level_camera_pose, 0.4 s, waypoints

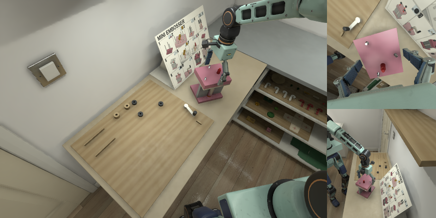R 270 596 615, 0 100 0, -30 0 96, 134. Base. Camera 743, 4 83 56, 100 -4 0
R567649404500600500470500596134 B500500500

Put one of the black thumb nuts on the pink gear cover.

R561634402500600500471500596094
